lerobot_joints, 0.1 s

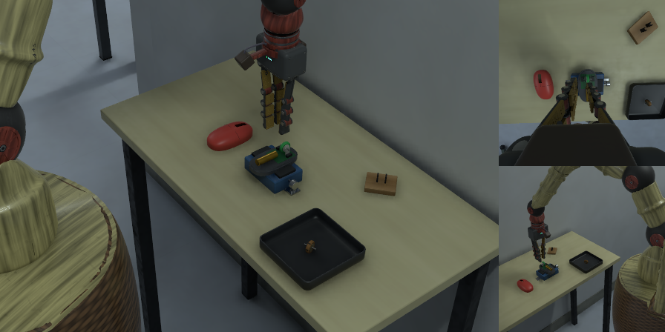R joints 7 32 31 81 0 36 13, 648 -74 114, 1 0 -100, -35 -94 0, 20. Torso joints 337. Camera -457 -736 1063, 64 42 -64, 55 -83 0
{"j1.pos": 6.9, "j2.pos": 31.8, "j3.pos": 31.1, "j4.pos": 80.7, "j5.pos": 0.3, "j6.pos": 35.7, "j7.pos": 13.1, "grip.pos": 15, "t1.pos": 336.6}

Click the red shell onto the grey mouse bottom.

{"j1.pos": 2.7, "j2.pos": 32.1, "j3.pos": 30.9, "j4.pos": 80.2, "j5.pos": 0.3, "j6.pos": 36.3, "j7.pos": 17.3, "grip.pos": 46, "t1.pos": 336.5}
